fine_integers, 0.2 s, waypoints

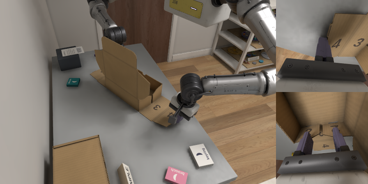R 480 -20 79, 1 0 -100, 99 15 1, 52. L 427 346 28, 1 -11 -99, 13 -99 11, 0. Base. Camera 884 669 633, -46 -60 -66, -80 60 1
47973,-2024,7905,20411,23761,69,5224,42713,34646,2796,30250,1940,113,0,0,0,0

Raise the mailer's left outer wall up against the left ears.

47614,-2175,6531,20456,23850,-29,5373,42699,33733,3883,29521,1763,185,4000,1,-7,-2
